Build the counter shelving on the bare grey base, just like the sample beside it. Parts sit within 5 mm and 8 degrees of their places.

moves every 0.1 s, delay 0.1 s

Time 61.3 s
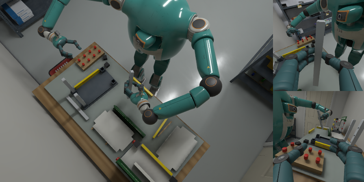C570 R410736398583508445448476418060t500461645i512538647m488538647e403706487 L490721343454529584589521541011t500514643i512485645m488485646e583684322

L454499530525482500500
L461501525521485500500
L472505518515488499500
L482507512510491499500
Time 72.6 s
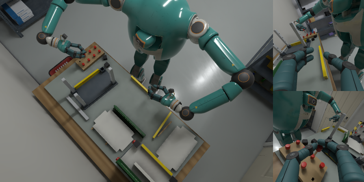C570 R430734396593527477488462408003t500490644i512505643m488514647e400704479 L527736339431528567572537559025t500522645i512480647m488479646e625687334

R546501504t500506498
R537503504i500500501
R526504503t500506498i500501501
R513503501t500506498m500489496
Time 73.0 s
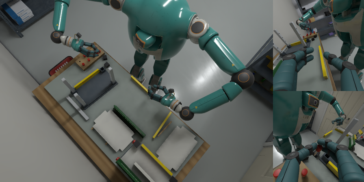C570 R446735397593527476488462408004t500489644i512505644m488514647e401702484 L527736339431528567572537559025t500522645i512480647m488479646e625687334

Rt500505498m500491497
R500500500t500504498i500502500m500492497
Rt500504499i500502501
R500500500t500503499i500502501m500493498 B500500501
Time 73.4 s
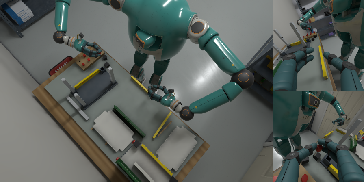C570 R447735398593527476488462408005t500488645i512507644m488514647e401702484 L527736339431528567572537559025t500522645i512480647m488479646e625687334

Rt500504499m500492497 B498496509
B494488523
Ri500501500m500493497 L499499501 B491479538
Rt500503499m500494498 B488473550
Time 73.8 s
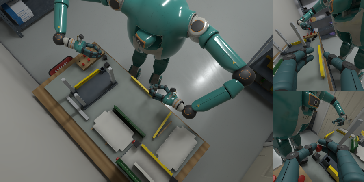C570 R447735396595527482494462408006t500488645i512508645m488513647e395702479 L531736342427528563568537563025t500522645i512480647m488479646e629687343

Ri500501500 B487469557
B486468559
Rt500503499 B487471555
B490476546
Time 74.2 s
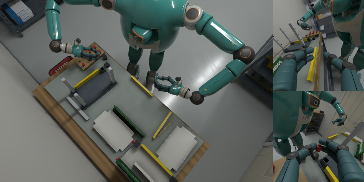C570 R445735393596527499509462408007t500488645i512509645m488514647e381702466 L537736354417528549556537574025t500522645i512480647m488479646e634687372

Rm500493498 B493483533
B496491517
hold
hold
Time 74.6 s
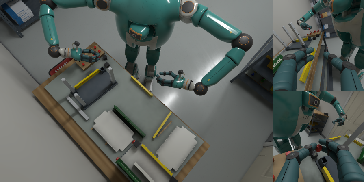C570 R445735391596527505515462409007t500487645i512509645m488513647e376702460 L539736358414528544551537577025t500522645i512480647m488479646e634687382

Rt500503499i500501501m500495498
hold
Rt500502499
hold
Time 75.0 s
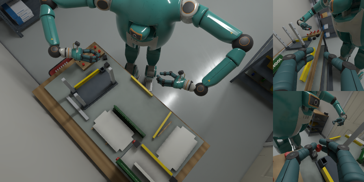C570 R445735391596527505515462409007t500487646i512510646m488513647e376702460 L539736358415528544552537577025t500522645i512480647m488479646e635687382

Ri500501500
hold
Rt500503499
Rt500504499i500499500m500494498
R496500498496500502500i500498499
R489499493491501506500t500505498
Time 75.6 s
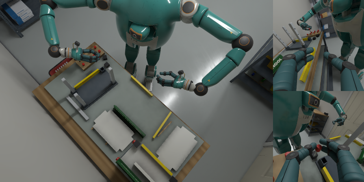C570 R445735391596527505515461409008t500487646i512510646m488513647e376701460 L539736358415528544552537577025t500522645i512480647m488479646e634687382

R481498488484500509500
R474496485477498512500t500504498
R470495483472495514500t500503499
R469493482470492515500
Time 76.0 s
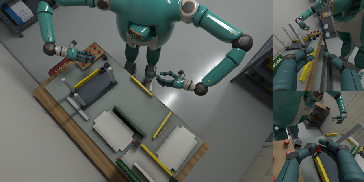C570 R436734385591542496524441423007t500487645i512509645m488513647e376696461 L539736358415528544552537577025t500522645i512480647m488479646e634687382

R469492482470489515500t500504498m500493497
R470491482470487514500t500505498
R470490483470485513500
R471489485471484513500i500499500
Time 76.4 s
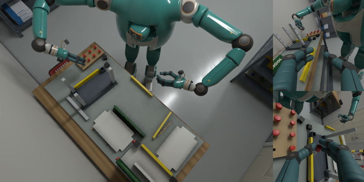C570 R422731377581557488549422461007t500487645i512509645m488513646e376695459 L539736358415528544552537577025t500522645i512480647m488479646e634687382

R471489486472483513500t500506498i500498500m500492498e500508491
R471489486472482512500
R472490487473481512500m500492497
R474489488474480512500t500504498i500501500m500493497
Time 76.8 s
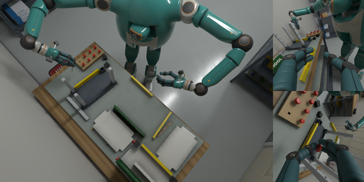C570 R409726371573565482567427510005t500488645i512507645m488513647e376698455 L539736358415528544552537577025t500522645i512480647m488479646e635687382

R475491489475478512500t500503499
R476492489476477512500t500502499i500502500m500495498
R478493488476477512500
R480494488477476512500t500504499m500494498
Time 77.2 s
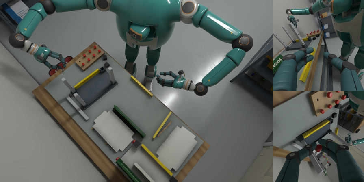C570 R398723366567571479568452556007t500487645i512509645m488513647e377701448 L539736358415528544552537577025t500522645i512480647m488479646e635687382

R481495489478475512500t500505498i500499500
R483496488479474512500t500506498m500493497
R485497487480473511500e505495478
R488498486480472511500t500505498e505490479
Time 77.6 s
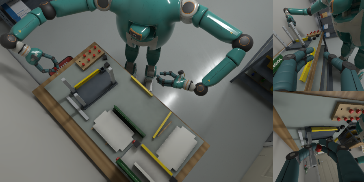C570 R390721361562576480545487588006t500488645i512508645m488513647e379701438 L539736358415528544552537577025t500522645i512480647m488479646e635687382

R490498485481472512500t500504499m500493498e505488480
R493500484482471511500e507490477
R496502482483470511500i500501500e508490475
R498501480484470511500t500503499m500494498e510489475
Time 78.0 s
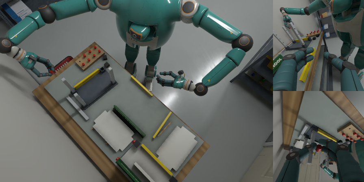C570 R386720355557580484504517598006t500487646i512508645m488513647e382696428 L539736358415528544552537577025t500522645i512480647m488479646e634687382

R501505479486470511500i500502501e511490473
R504505478486469511500t500502499m500495498e513492472
R508509476487469510500
R512513474488468510500i500501500m500496498
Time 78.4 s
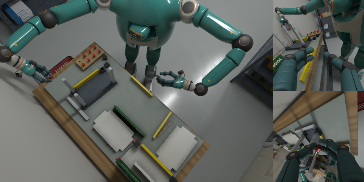C570 R387722345549586490457534583008t500487646i512510646m488513647e387693416 L539736358415528544552537577025t500522645i512480647m488479646e634687382

R516519472490468509500m500496499
R520523472491470508500
R519525477493476507500t500504499i500499500m500495499
R515525484495483505500m500494498
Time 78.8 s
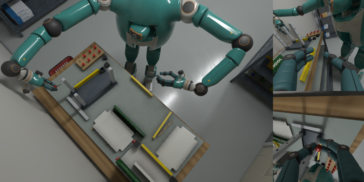C570 R394731334540591498421536550008t500487646i512510646m488513647e397694403 L539736358415528544552537577025t500522645i512480647m488479646e634687382

R509522491497490502500
R503518497m500495498
R500511499t500502499i500501500
R500505500m500496498
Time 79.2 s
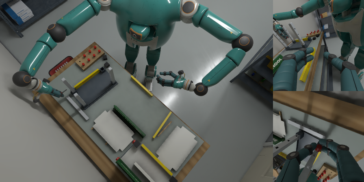C570 R397740330538593500415535538007t500487646i512509646m488513647e398697401 L539736358415528544552537577025t500522645i512480647m488479646e634687382

Ri500502501m500497499
Rt500502499
Rt500503499i500501500m500496499
Ri500499499m500495498
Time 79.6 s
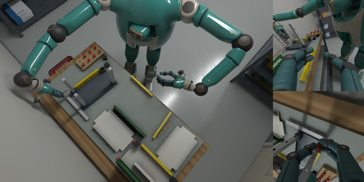C570 R397741330538593499415535539008t500487646i512511646m488514647e398697401 L539736358415528544552537577025t500522645i512480647m488479646e634687382

hold
hold
Rt500504498i500499500m500495498
R502500501501499499500
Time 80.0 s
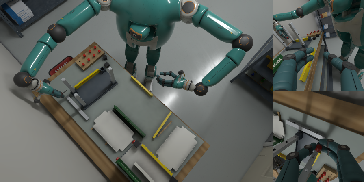C570 R397741330538593499415535539008t500487646i512510645m488513647e398697401 L539736358415528544552537577025t500522645i512480647m488479646e634687382

R504500502m500494498
R505500502501499499500t500504499i500499500
R504500503501499499500t500505499m500493498
R504500503t500505498i500499499
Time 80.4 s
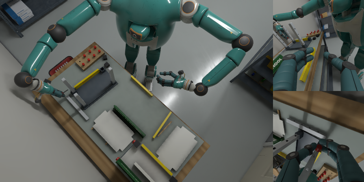C570 R399741331539592501415536538007t500487645i512509646m488513647e398698401 L539736358415528544552537577025t500522645i512480647m488479646e634687382

R504500504m500494498
R504500504t500503499i500501500
R503500504t500502499m500495498
R504500503
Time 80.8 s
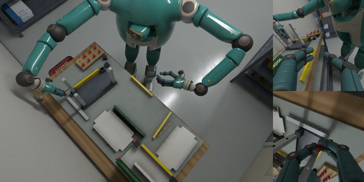C570 R400741333539592502415536538006t500488645i512509645m488514647e396699404 L539736358415528544552537577025t500522645i512480647m488479646e634687382

R504500503m500494498
R504500504t500504499
R504500504i500499500m500493498
R504500503t500505499
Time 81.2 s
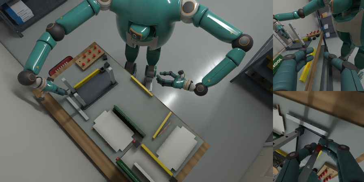C570 R402741334539592502415536538007t500487645i512509645m488513647e394700406 L539736358415528544552537577025t500522645i512480647m488479646e634687382

R504500503
R504500504t500504498m500494498
R504500504t500502499i500501501m500495498
R504500504t500501499i500502501m500496498
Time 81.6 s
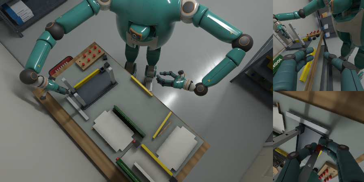C570 R404741336539592502415536538006t500488646i512509645m488513647e393701408 L539736358415528544552537577025t500522645i512480647m488479646e634687382

R504500504
R504500503i500502500m500497499
R504500503i500501500m500496499
Rt500504499i500499500m500495499
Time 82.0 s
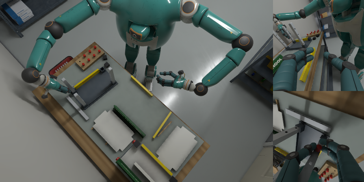C570 R406741337539592502415536538008t500487646i512511646m488513647e392701410 L539736358415528544552537577025t500522645i512480647m488479646e634687382

Rt500505498i500498499m500494498
hold
hold
Rt500503499
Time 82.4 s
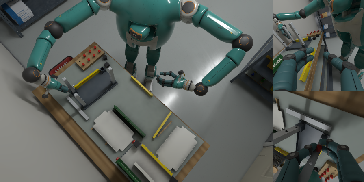C570 R406741338539592502415536538007t500488645i512509645m488513647e392702410 L539736358415528544552537577025t500522645i512479647m488479646e634687382

hold
hold
Rt500502499m500496498
R500500500501501500500t500501500m500499500
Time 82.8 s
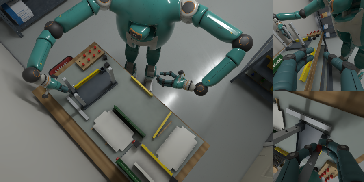C570 R406741338539592502415536538007t500487645i512509645m488513647e392701410 L539736358415528544552537577025t500522645i512480647m488479646e634687382

Rt500499500i500501500m500501500
R500500500500500500500t500498500i500503500m500502500
Rt500496500i500504500m500503500
Rt500495500i500505500m500504500
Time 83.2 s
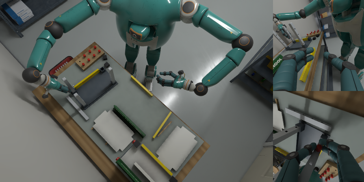C570 R406741338539592502415536538010t500486646i512510645m488515647e392701410 L539736358415528544552537577025t500522645i512480647m488479646e634687382

R497497499t500495500i500507501m500504500
R494493497
R490489494t500498500i500504501
R486484493499500500500i500503501
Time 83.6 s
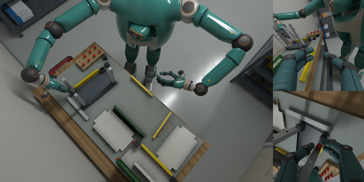C570 R404739337540592502415536538021t500480646i512517646m488519647e393699408 L539736358415528544552537577025t500522645i512480647m488479646e634687382

R484471495495500501500
R483457499491500502500
R485447503487499502500
R488442505484498501500
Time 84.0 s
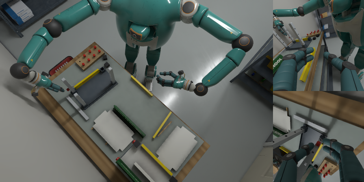C570 R397724335538592493414538535023t500480646i512519647m488520647e391691410 L539736358415528544552537577025t500522645i512480647m488479646e634687382

R495440506481494502500
R502440507479490503500
R512444509476485503500
R521451510474480503500
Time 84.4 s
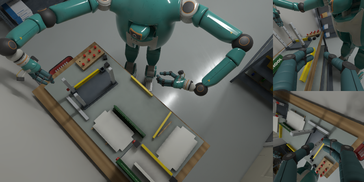C570 R396698338537588470410542513023t500480646i512519647m488520647e385684420 L539736358415528544552537577025t500522645i512480647m488479646e634687382

R527463510475477503500
R531473510475476504500e491509519
R532484512474476503500e490516521
R530493515474476502500
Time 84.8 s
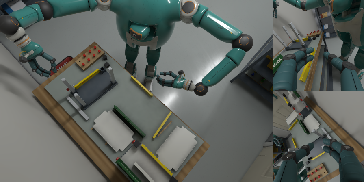C570 R409683342545575452411532467023t500480646i512519647m488520647e381687430 L539736358415528544552537577025t500522645i512480647m488479646e635687382

R526500519473477502500
R522508521472479501500e492537531
R514515524473484500500e497555526
R506520527475488500500e503566526
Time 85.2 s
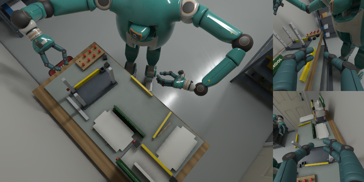C570 R420683350560555442427507432023t500480646i512519647m488520647e378703443 L539736358415528544552537577025t500522645i512480647m488479646e635687382

R500525531476492500500e510571530
R494530537475497501500
R489537542476502502500
R486540546479506503500
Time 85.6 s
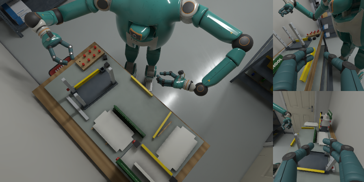C570 R419695364564531430433478429023t500480646i512519647m488520647e386735460 L539736358415528544552537577025t500522645i512480647m488479646e635687382

R486541547484509505500
R488540547489510507500
R491539547493511508500
R494539546497511508500
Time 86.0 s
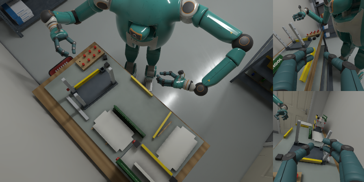C570 R413712385551519416427458447023t500480646i512519647m488520647e408756484 L539736358415528544552537577025t500522645i512480647m488479646e635687382

R498540546500509508500
R503542544504506506500
R509542537507501501500
R515539520508493494500
